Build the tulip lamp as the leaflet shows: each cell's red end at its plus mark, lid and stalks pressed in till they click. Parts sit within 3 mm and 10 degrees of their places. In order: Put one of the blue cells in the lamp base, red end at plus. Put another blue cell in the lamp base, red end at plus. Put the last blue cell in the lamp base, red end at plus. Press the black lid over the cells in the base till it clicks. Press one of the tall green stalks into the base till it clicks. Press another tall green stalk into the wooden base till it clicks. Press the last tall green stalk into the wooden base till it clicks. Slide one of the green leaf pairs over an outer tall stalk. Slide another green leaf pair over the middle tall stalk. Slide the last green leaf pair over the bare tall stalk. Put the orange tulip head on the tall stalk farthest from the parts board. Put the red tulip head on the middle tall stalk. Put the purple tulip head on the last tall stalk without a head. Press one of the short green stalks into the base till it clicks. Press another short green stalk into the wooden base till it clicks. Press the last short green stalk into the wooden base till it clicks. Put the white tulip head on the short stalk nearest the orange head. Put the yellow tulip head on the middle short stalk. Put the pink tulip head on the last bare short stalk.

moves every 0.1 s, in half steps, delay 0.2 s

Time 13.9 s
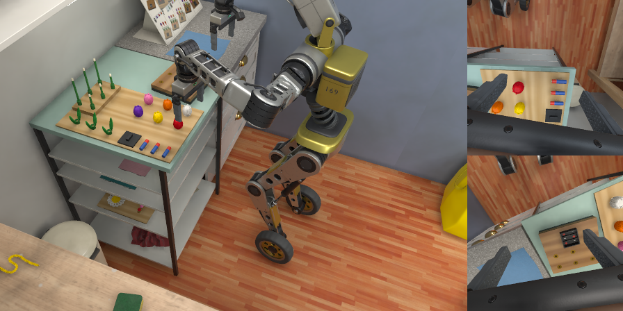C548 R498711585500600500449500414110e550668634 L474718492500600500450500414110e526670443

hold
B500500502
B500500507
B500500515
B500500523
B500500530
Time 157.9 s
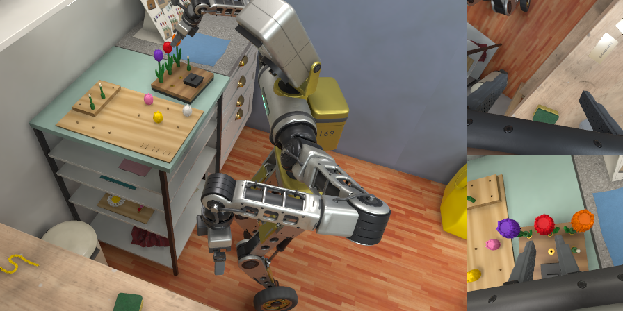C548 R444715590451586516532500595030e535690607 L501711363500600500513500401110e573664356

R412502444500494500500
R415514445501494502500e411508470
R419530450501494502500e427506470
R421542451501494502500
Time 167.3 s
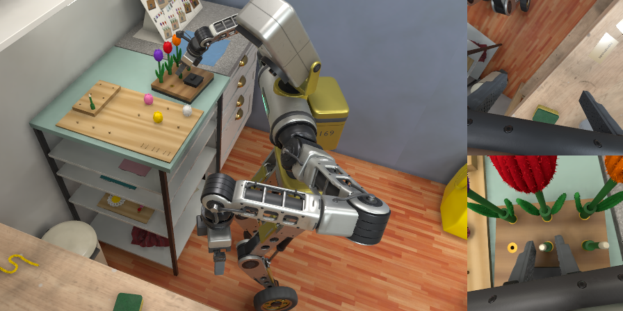C548 R454750591451586515529500596030e548687606 L501711363500600500513500401110e573664356

R512450487e519506499
R500436478500498500500
R477426473500496500500
R455424466
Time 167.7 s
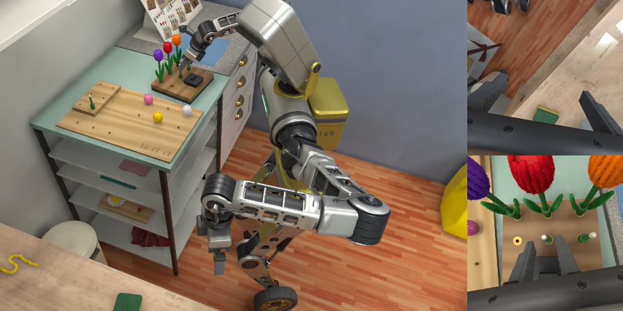C548 R457739588450586515528500596030e551688606 L501711363500600500513500401110e573664356

R445424463499496498500
R443426462500496500500
R437432460500496500500
R432446455500496500500
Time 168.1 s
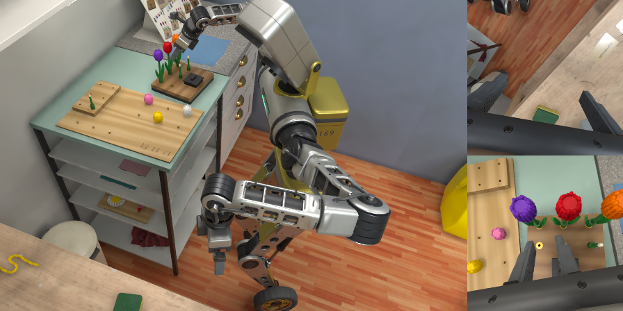C548 R445722580450586513525500597030e535690607 L501711363500600500513500401110e573664356

R425474449500494500500
R419502445501494502500
R419522445501494502500
R420534447500494500500e424508463
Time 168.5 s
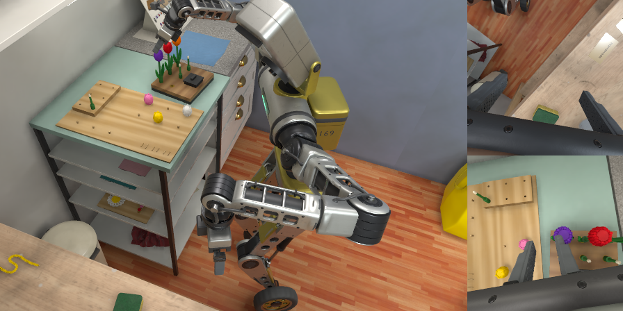C548 R429715569450586511521500598030e513693601 L501711363500600500513500401110e573664356

R420538447501494502500
R422540448501494502500
R424544448501494502500
R422544448501494502500
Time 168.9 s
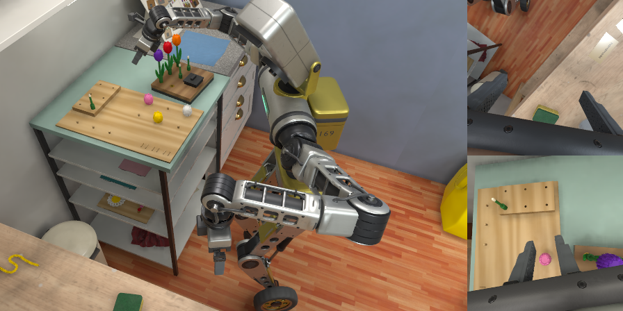C548 R411723558450586508517500599030e496695592 L501711363500600500513500401110e573664356

R423546450
R424546452501496502500
R426546451501494502500
R428546452501494502500
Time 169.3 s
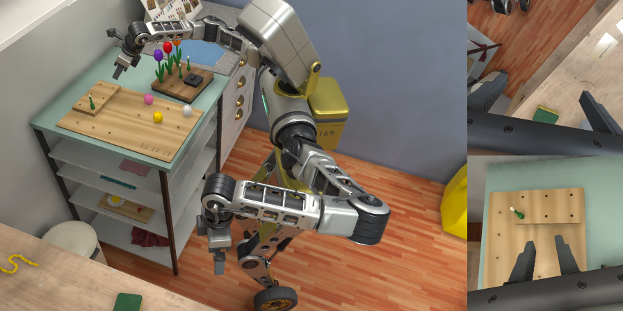C548 R394733546450586507513500599030e483699579 L501711363500600500513500401110e573664356

R443538462501496502500
R458526475501496502500
R479514491
R493504498
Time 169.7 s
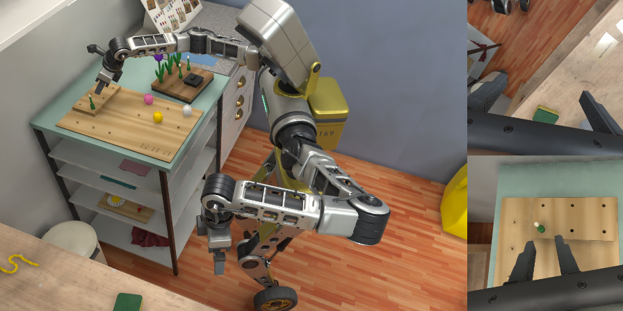C548 R382741537449586505510500600030e474701565 L501711363500600500513500401110e573664356

hold
hold
R492514501
R482530503
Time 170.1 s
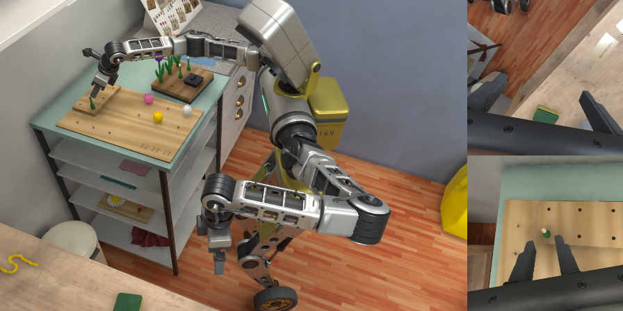C548 R381741537449586505509500600030e474701564 L501711363500600500513500401110e573664356

R477540502
R475540503
R480536503
R484528502
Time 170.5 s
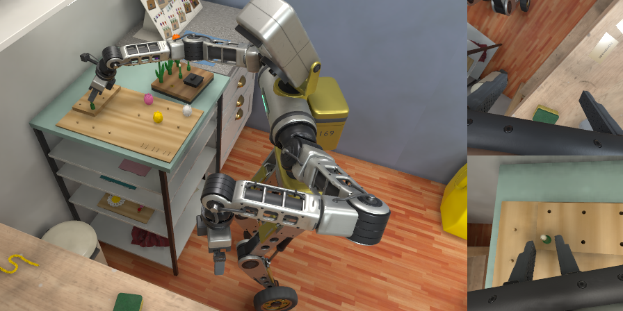C548 R375750538449586505509500600030e472704559 L501711363500600500513500401110e573664356

R489516500
hold
hold
R501500502500500500470
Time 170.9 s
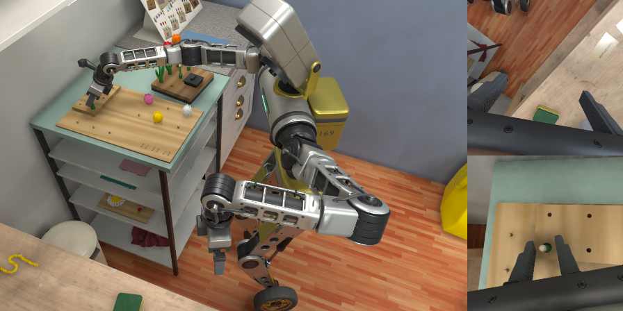C548 R374753538449586505509500600030e471705555 L501711363500600500513500401110e573664356

R501500502
hold
hold
hold
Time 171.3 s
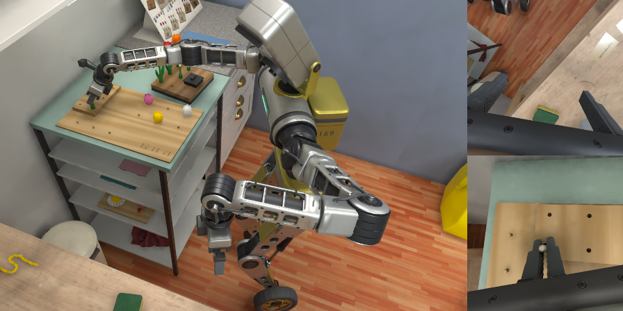C548 R374753538449586505509500600007e471705555 L501711363500600500513500401110e573664356

hold
R500492500
R500484500
R500476500
R503470501
R519462510
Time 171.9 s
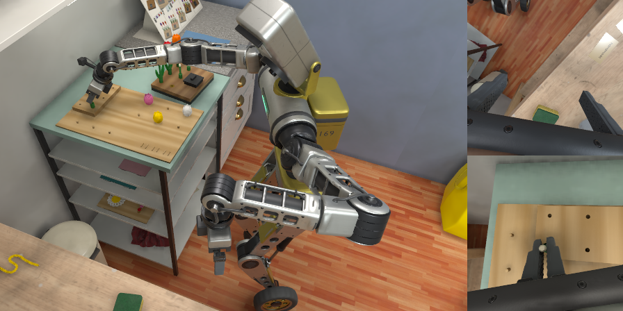C548 R374749538449586505509500600007e471704556 L501711363500600500513500401110e573664356

R538454520
R560450535
R578452543499502498500
R586456546
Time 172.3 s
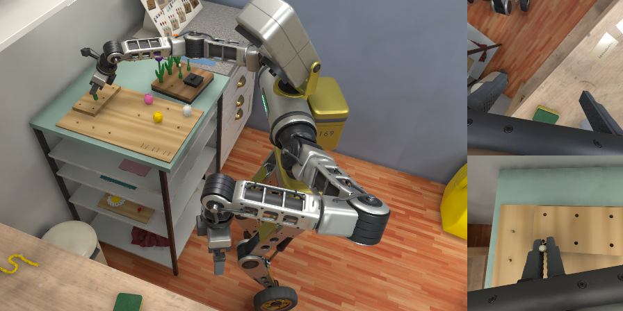C548 R382740542448585505509499600007e476701568 L501711363500600500513500401110e573664356

R586458546
R589460547
R589462549
R589466549
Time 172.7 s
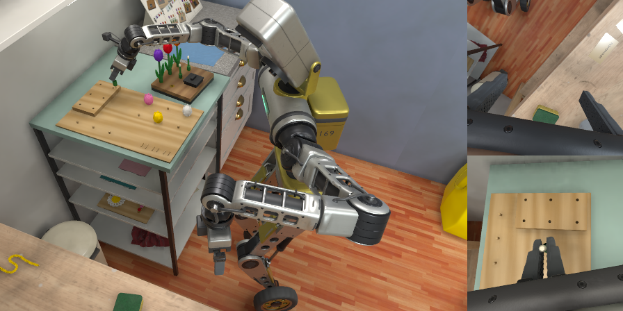C548 R401730553448586506510499599007e490699586 L501711363500600500513500401110e573664356

R591468549499502498500
R591470549
R591472549
R592476550
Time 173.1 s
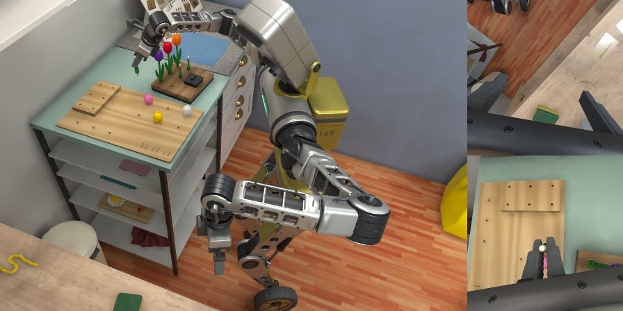C548 R423722565449586506511499599007e507695599 L501711363500600500513500401110e573664356

R589486549
R573526539
R551568528
R532592518
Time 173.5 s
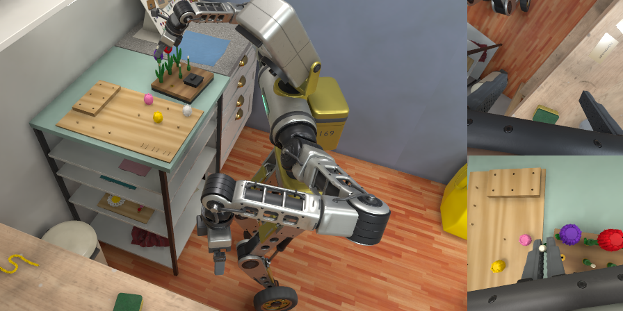C548 R440722573449586506511500599007e528691606 L501711363500600500513500401110e573664356

R521596511
R514582508
R508558505
R505530502500502500500
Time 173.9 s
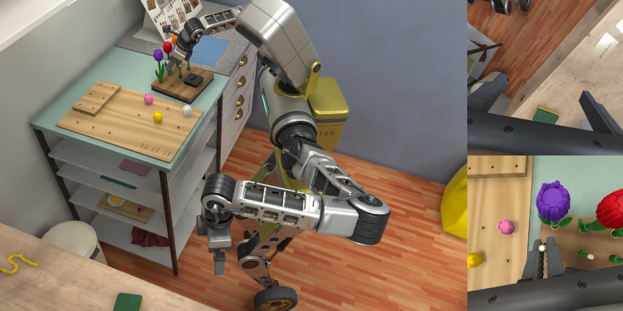C548 R445743576449586506511500599007e536689607 L501711363500600500513500401110e573664356

hold
hold
R500500500
hold
R500504500
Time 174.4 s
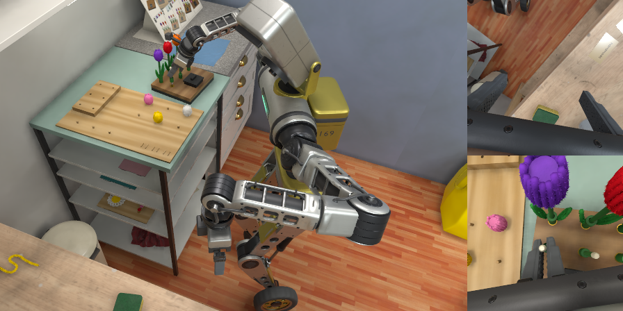C548 R446746576449586506512500599007e537689607 L501711363500600500513500401110e573664356

R500508500
R500510500
R500512500
R500512500
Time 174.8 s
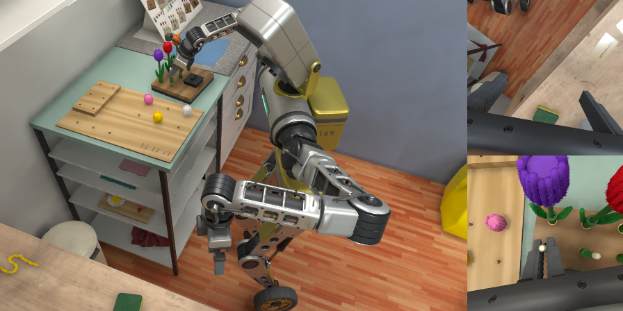C548 R446747576449586506512500599007e537689607 L501711363500600500513500401110e573664356

R500512500
R500512500
R500514500
R500516500
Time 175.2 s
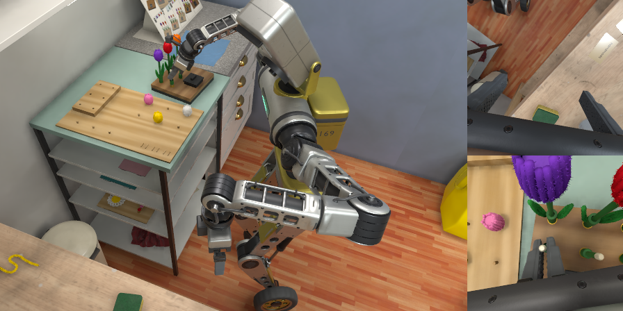C548 R446749576449586506512500599007e536689607 L501711363500600500513500401110e573664356

R500516500
R500518500
R500522500
R498524501
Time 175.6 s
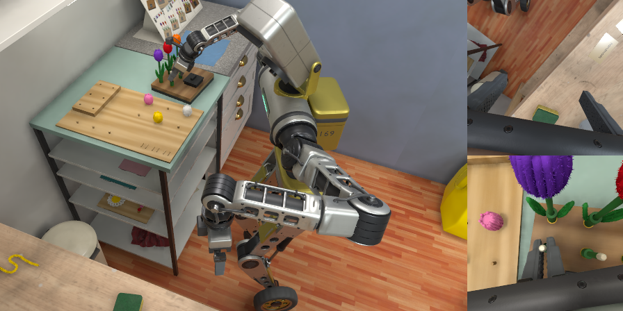C548 R446750576448585507512499599007e536689607 L501711363500600500513500401110e573664356

R498526501
hold
R500522500
hold
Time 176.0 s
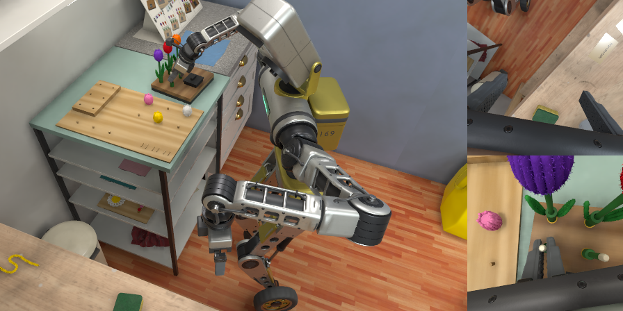C548 R446752576448585507512499599007e536690607 L501712363500600500513500401110e573664356

hold
R500512500
R500502500499500496523
R500500500
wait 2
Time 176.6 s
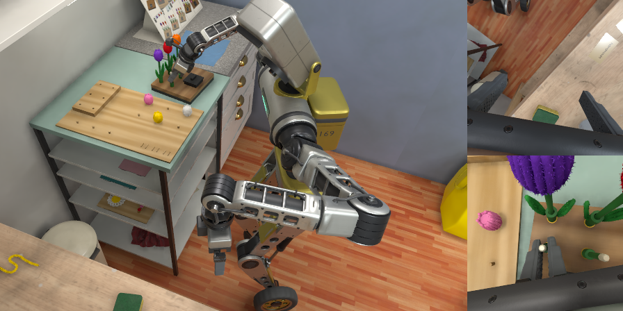C548 R446752576449586506512500599030e536690607 L501712363500600500513500401110e573664356

hold
hold
R506492498e508504503
R512482498
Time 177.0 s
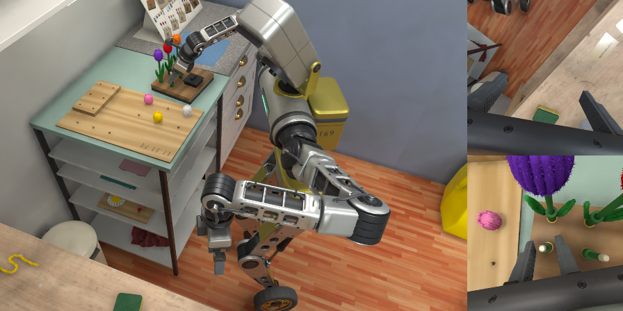C548 R446751576449586506512500599030e536690607 L501711363500600500513500401110e573664356

R515472499
R520468497500500500503
R528464483499502496500
R535464467498506490505
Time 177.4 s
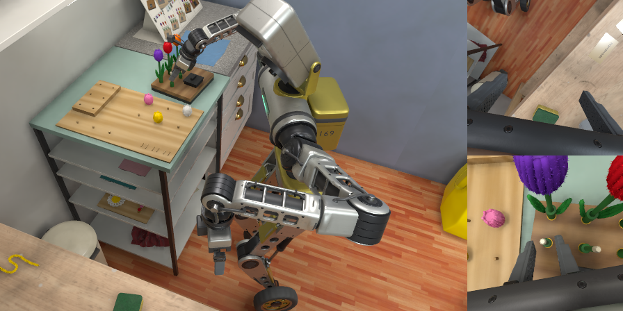C548 R450745575450586506512500599033e540689607 L501711363500600500513500401110e573664356

R534480442498510484500
R532498421496514478506
R533512412494516474500
R533518412494516474500
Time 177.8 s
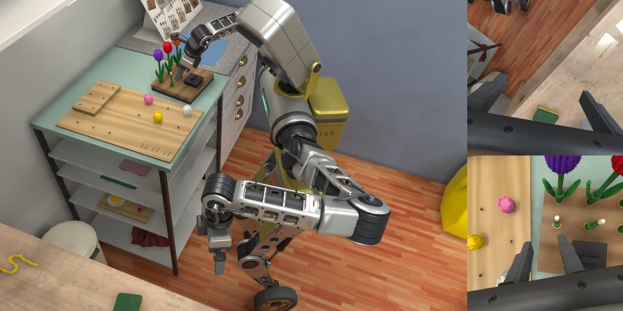C548 R457742561462592508521500598044e533691607 L501711363500600500513500401110e573664356

R532526415495516476500
R529528420494516479500e416522470
R525524437495512482500
R516518458495508487500
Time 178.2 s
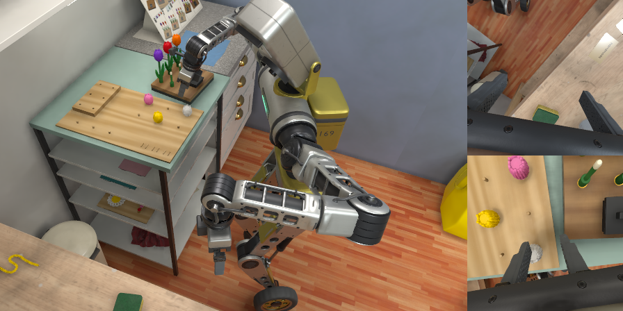C548 R463746545478597507531500595044e514697602 L501711363500600500513500401110e573664356

R509512479
hold
R502500499500500500500
R500500500
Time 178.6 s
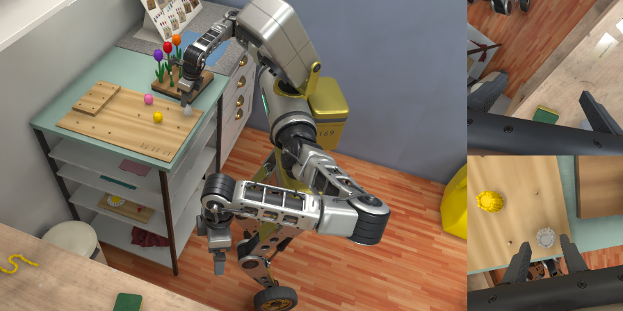C548 R466749539484598506535500594044e509698599 L501711363500600500513500401110e573664356

R500502500
R500516500
R500534500
R498544501
R500548500
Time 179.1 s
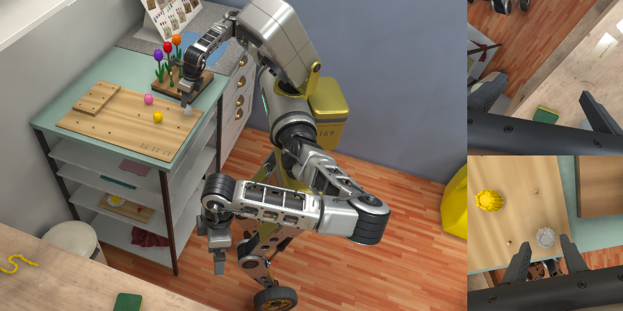C548 R466751539484598506535500594044e509699599 L501711363500600500513500401110e573664356

R500544500
R499534498
R499518498
R500506500
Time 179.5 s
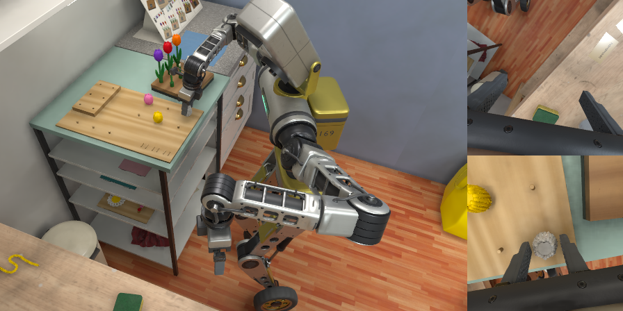C548 R466762539484598506535500594044e509702599 L501711363500600500513500401110e573664356

hold
R501500502500500500497
R500500500500500500496
hold
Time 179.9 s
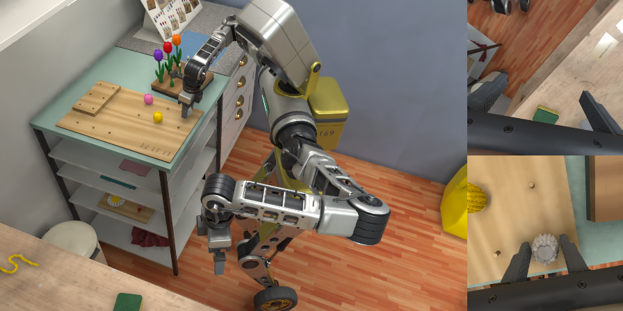C548 R466763539484598506535500594043e509702599 L501711363500600500513500401110e573664356

R500498500500500500497
hold
R500500500500500500497
hold
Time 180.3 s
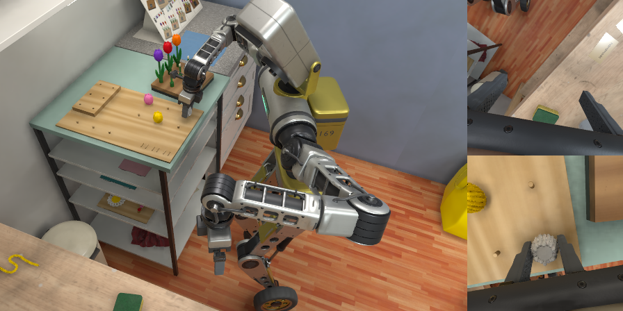C548 R466763539484598506535500594037e509702599 L501711363500600500513500401110e573664356

hold
hold
R500500500500500500497
R500500500500500500496
hold
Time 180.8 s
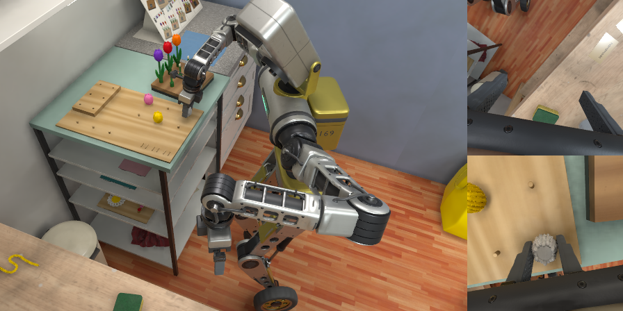C548 R466763539484598506535500594034e509702599 L501711363500600500513500401110e573664356

hold
R500494500
R500488500500500500497
R500482500500500500496
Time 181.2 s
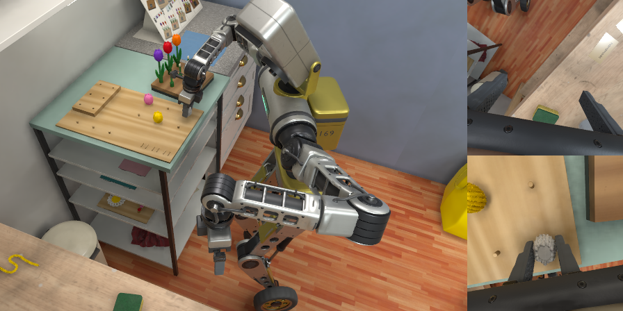C548 R466762539484598506535500594031e509702599 L501711363500600500513500401110e573664356

R500476504
R501466519
R500456539500502500500
R501454564500504500500
